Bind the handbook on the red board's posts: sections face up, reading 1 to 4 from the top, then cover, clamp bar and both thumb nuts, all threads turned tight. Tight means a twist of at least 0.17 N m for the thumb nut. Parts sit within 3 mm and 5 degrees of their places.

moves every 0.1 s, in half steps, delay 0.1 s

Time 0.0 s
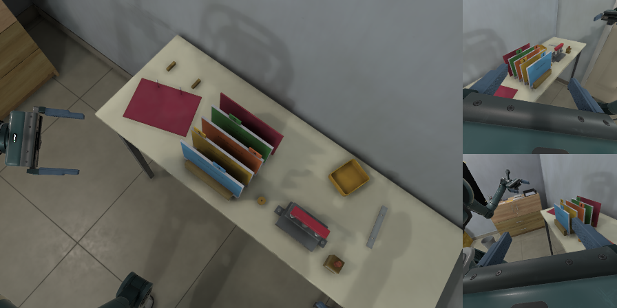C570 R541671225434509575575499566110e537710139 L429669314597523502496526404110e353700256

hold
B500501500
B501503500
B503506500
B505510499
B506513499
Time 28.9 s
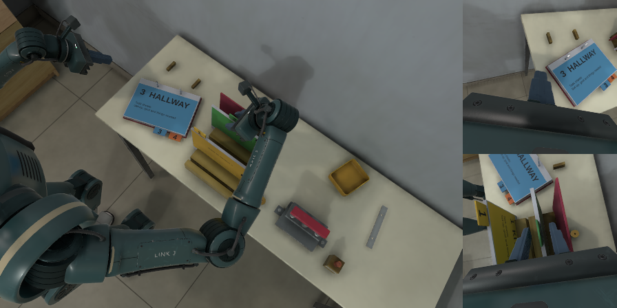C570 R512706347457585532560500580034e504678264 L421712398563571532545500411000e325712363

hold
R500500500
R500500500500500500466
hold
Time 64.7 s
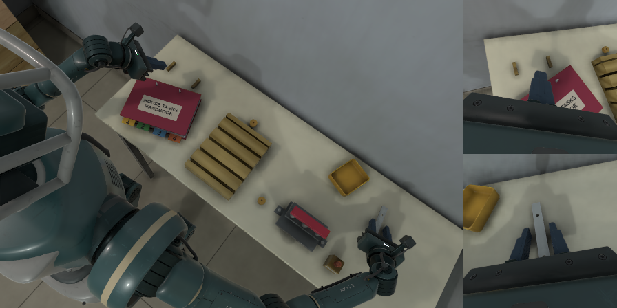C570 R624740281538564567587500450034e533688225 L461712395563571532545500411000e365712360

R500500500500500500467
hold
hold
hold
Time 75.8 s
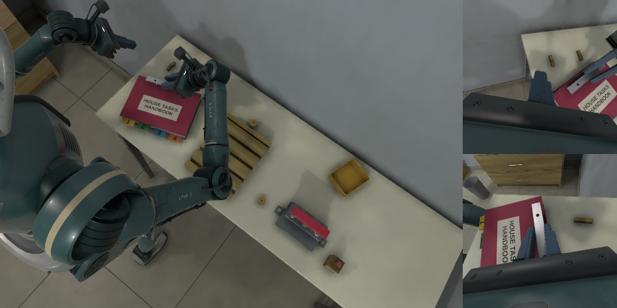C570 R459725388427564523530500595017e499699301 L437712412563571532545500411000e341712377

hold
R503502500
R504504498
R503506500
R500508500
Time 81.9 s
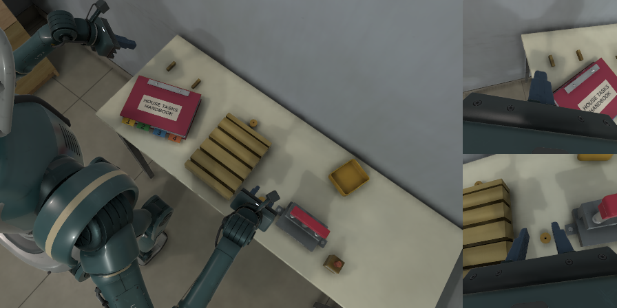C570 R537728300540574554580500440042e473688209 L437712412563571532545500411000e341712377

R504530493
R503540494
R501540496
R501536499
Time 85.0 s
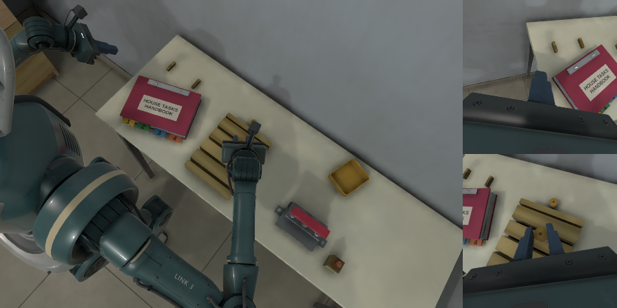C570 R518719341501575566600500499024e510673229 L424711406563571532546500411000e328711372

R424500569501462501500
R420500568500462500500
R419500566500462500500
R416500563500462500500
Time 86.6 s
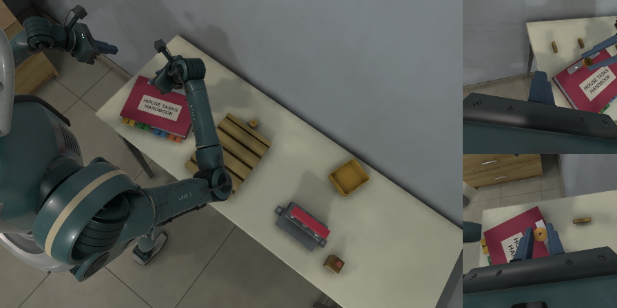C570 R451722391442575533550500586024e499700300 L424711406563571532546500411000e328711372

hold
hold
R500500500
hold
R500506500
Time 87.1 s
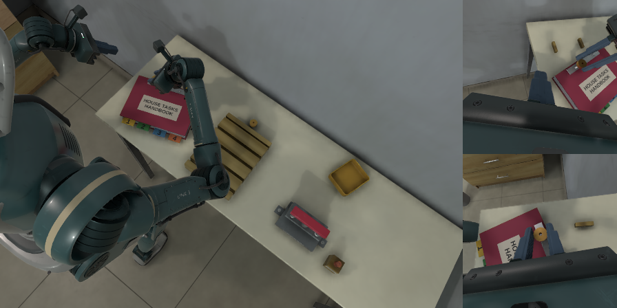C570 R450724392442574533549500587024e498700302 L424711406563571532546500411000e327711372

R497512500
R497514500
R500510500
R500508500
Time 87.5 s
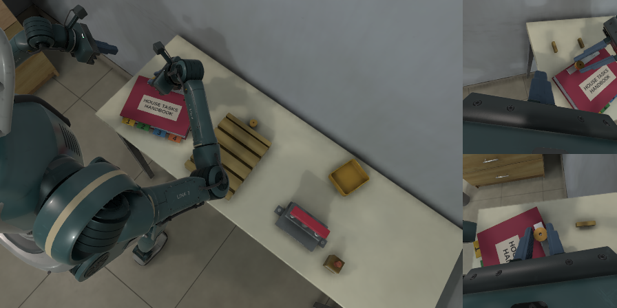C570 R450726392441574533549500587024e497701302 L424711406563571532546500411000e327711372

R500508500
R500510500
R500510500
R500506500
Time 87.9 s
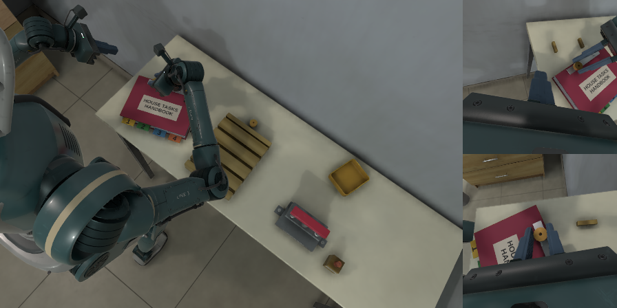C570 R450728392441574533549500587024e497702301 L424711406563571532546500411000e327711372

hold
hold
R500500500
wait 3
R500500500500500500510
hold
hold
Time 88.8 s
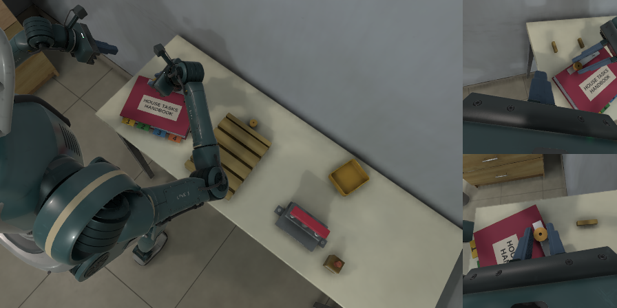C570 R450728392441574533549500587030e497702301 L424711406563571532546500411000e327711372

hold
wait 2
R500482500500500500508
R504462498499502499500
R522450494499512499500
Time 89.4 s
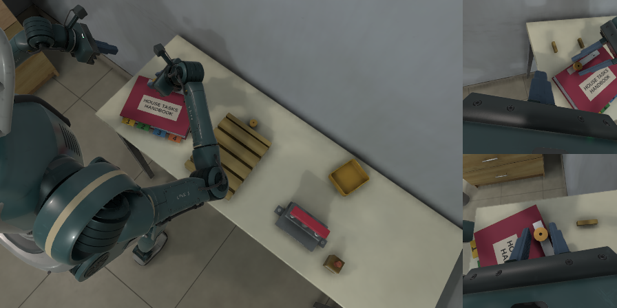C570 R450727392441574533549500587037e497701301 L424711406563571532546500411000e327711372

R541454489496524499500
R556470484496534499500
R563486482496538499500
R564496481494538500500
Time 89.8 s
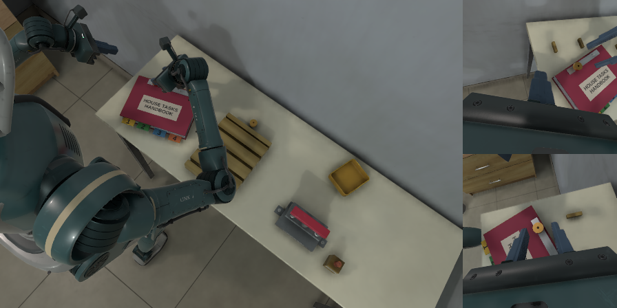C570 R458718390448576540562501578042e502699298 L424711406563571532546499411000e327711372

R566498482494538500500
R566502482496538499500
R564502481496540499500e510502460
R564502481494540500500e507502463
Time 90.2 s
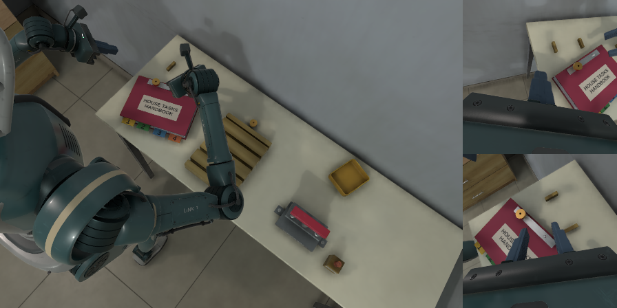C570 R472717386461577550582504558042e507698288 L424711406563571532546499411000e327711372

R566500480493538499500
R567500478494538497500
R566502480496538499500
R566502480496538499500
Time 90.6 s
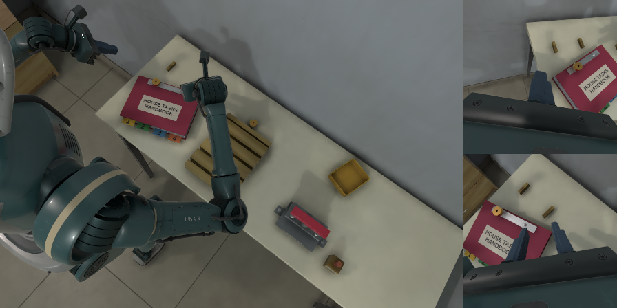C570 R485718381477580556595505532042e509698280 L424711406563571532546499411000e327711372

R566500480494540497500
R566500477493540499500
R566502477494538500500
R567502478496538499500
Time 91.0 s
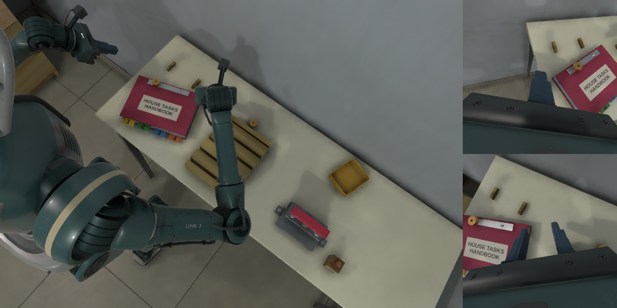C570 R499718377494582556600504503042e510696275 L424711406563571532546499411000e327711372

R566502477494540497500
R567500475494540497500
R567502475494538500500
R566506477494538500500
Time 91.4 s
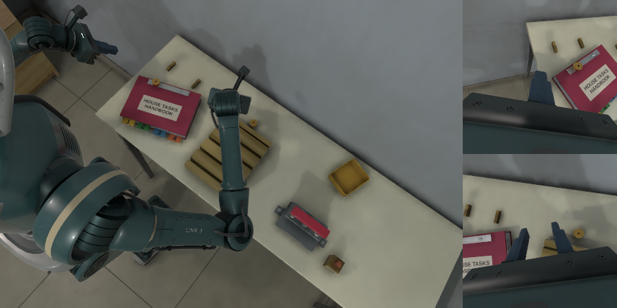C570 R514718372511584553597503475042e511695271 L424711406563571532546499411000e327711372

R563510477496538499500
R561522475494536497500e494508497
R553534479496532499500
R535542486497522500500
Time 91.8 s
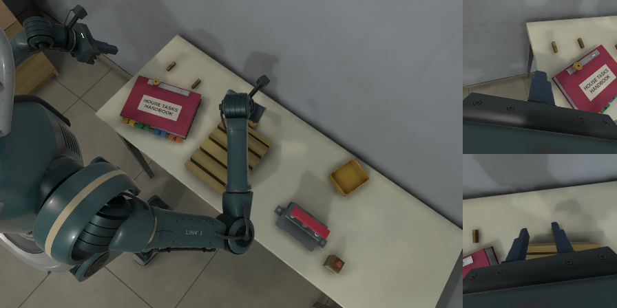C570 R527721367525586544586501449042e511695270 L424711406563571532546500411000e327711372

R518540492499512499500
R507524498
hold
R500500500
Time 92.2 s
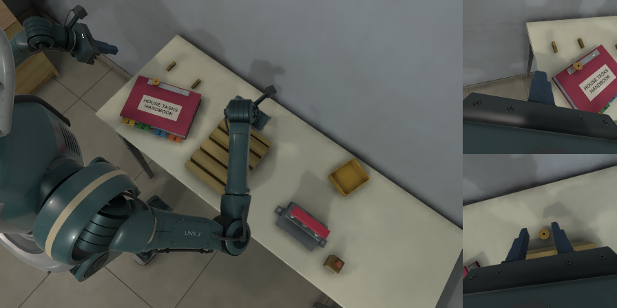C570 R532728365530587540580500440042e510697269 L424711406563571532546500411000e327711372

hold
R499502499
R501516499
R503530497
R501540499
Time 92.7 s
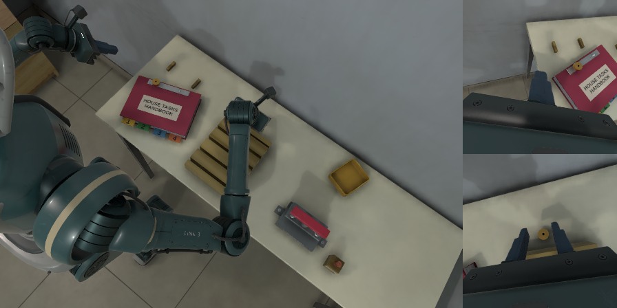C570 R532730364530587540580500440042e509697269 L424711406563571532546500411000e327711372

R501540499
R501534499
R500526500
hold
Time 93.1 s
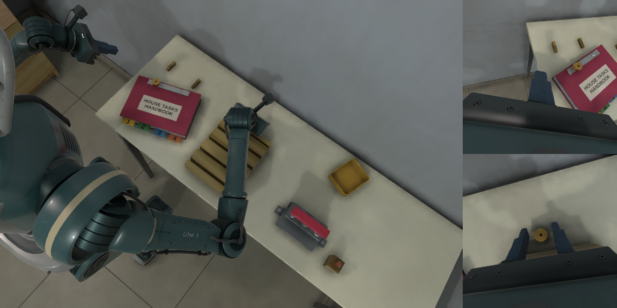C570 R533738364530586540580500440042e508699268 L424711406563571532546500411000e327711372

R499506501
R500500500
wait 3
R500500500500500500460
R500500500500500500460
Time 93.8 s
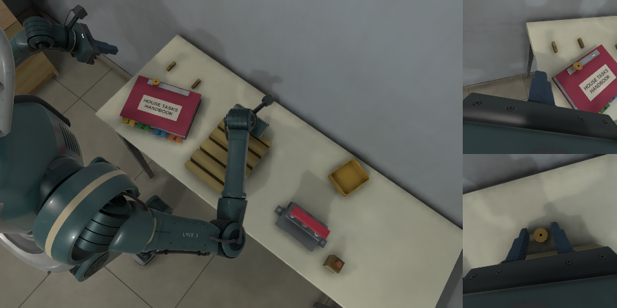C570 R533739364530586540580500440042e507700268 L424711406563571532546500411000e327711372

R500500500500500500460
hold
hold
hold
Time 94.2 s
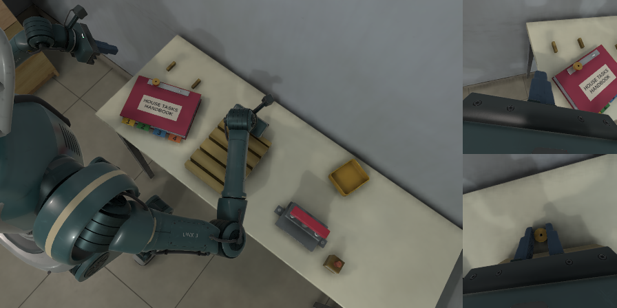C570 R533739364530586540580500440023e507700268 L424711406563571532546500411000e327711372

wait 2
R500482500
R499462501
R494434503500498500500
R487420505500492500500
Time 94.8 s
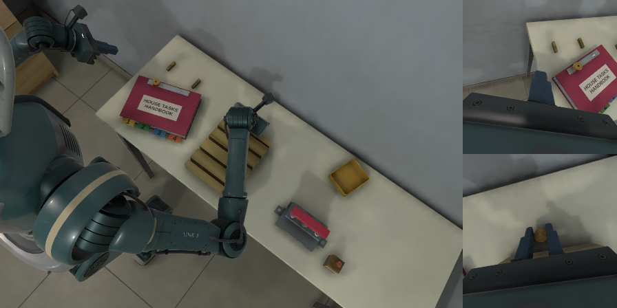C570 R533735364530586540580500440022e508699268 L424711406563571532546500411000e327711372

R471428511500480500500
R452450518499468501500
R443472523500464500500
R440486523500462500500
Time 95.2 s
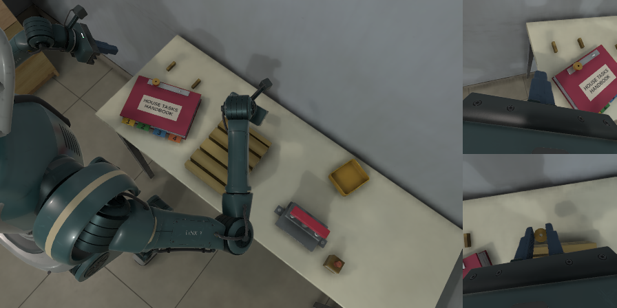C570 R527721366524587544587500452022e512695270 L424711406563571532546500411000e327711372

R440496523500462500500
R443498523500462500500
R441500522500462500500
R443498520500464500500
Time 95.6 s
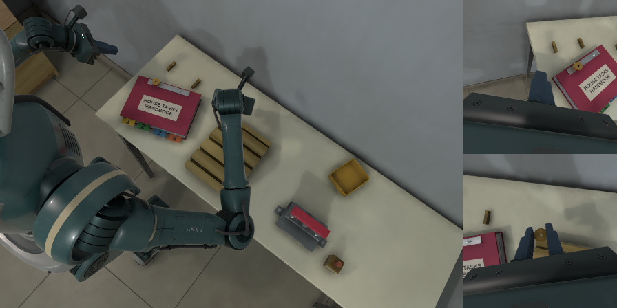C570 R514720371512587549597500477022e512694273 L424711406563571532546500411000e327711372

R441500522500462500500
R441500522500462500500
R443500520500464500500
R443500520500464500500
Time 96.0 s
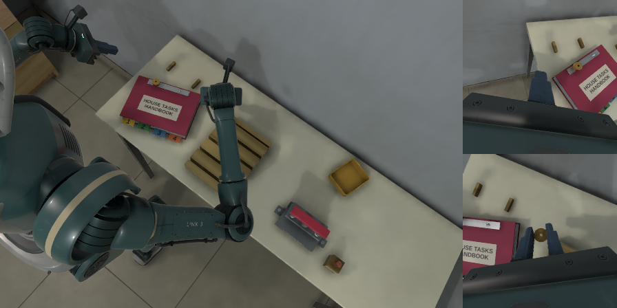C570 R502719376498587550600499505022e511695277 L424711406563571532546500411000e327711372

R443500520499462501500
R443500520499462501500
R441500519500462500500
R443500517501464501500
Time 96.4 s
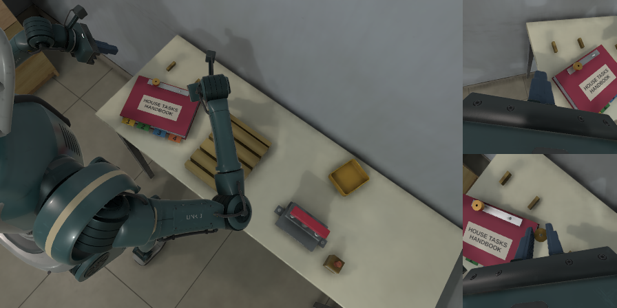C570 R490719380484587547595500532022e510695284 L424711406563571532546500411000e327711372

R443502517501464501500e484506534
R443504517500462500500
R445508517500464500500
R452510516500470500500
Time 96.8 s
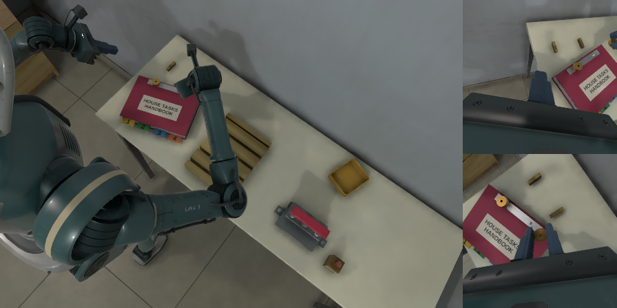C570 R477720384472587541583500556022e508695291 L424711406563571532546500411000e327711372

R465520511500478500500
R480524506500486500500
R490518502
R497506500500498500500
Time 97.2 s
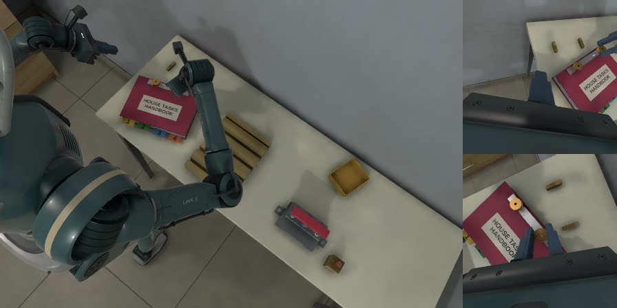C570 R470724386465587536572500570022e505696296 L424711406563571532546500411000e327711372

R500500500
hold
R500500500
R500506500
R503514500501500501500
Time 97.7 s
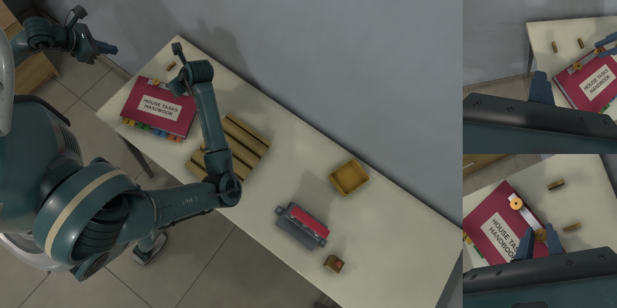C570 R469724386465587535571500570022e505696296 L424711406563571532546500411000e327711372

R503514500
R501510499
R500506500
R500510500
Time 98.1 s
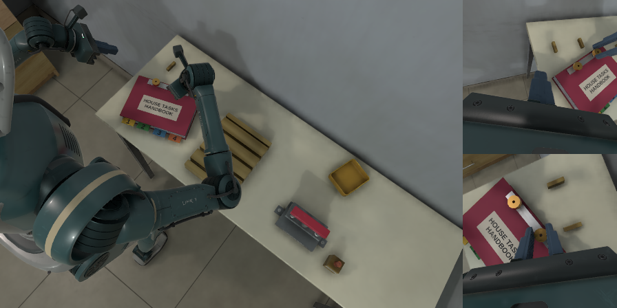C570 R470727386464586536571500570022e505697295 L424711406563571532546500411000e327711372

R500514500
R500518500
hold
hold
hold
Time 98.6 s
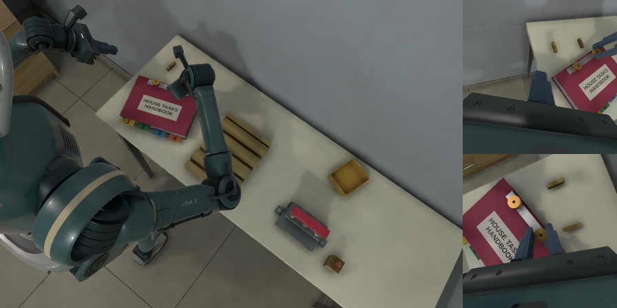C570 R470727386464586537571500571022e505697295 L424711406563571532546500411000e327710372

R500516500
R500514500
R499510499
R499510501
R499508501
R501508501
hold
R503508500
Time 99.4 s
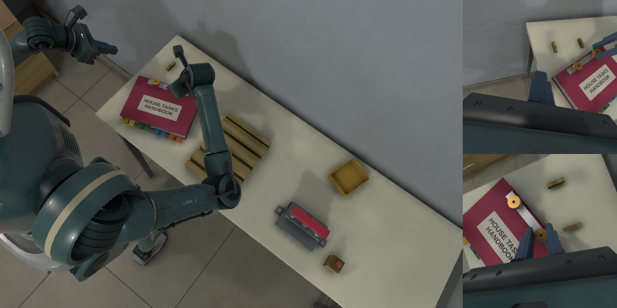C570 R470727386464586536571500571022e505697295 L424711406563571532546500411000e327711372

R503508497
hold
hold
R501508496
R500508494
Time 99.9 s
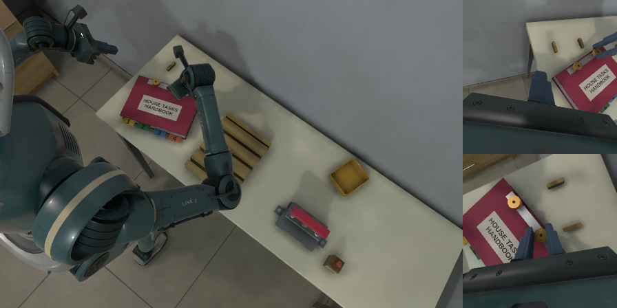C570 R470727386464586537571500571022e505697295 L424711406563571532546500411000e327711372

hold
R498510496
R497510497
R496510499
R497510500
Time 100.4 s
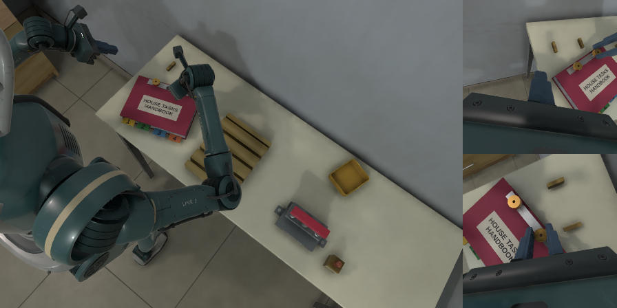C570 R470727386464586537571499570022e505697294 L424711406563571532546500411000e327711372

R497510503
hold
R496508504
R499508507
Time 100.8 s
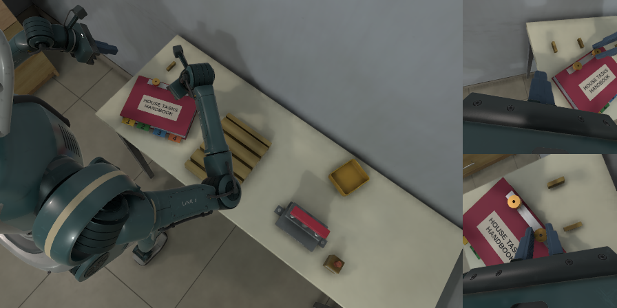C570 R470727386464586536571500570022e505697295 L424711406563571532546500411000e327711372

R500508506
R501502499
hold
R500504497
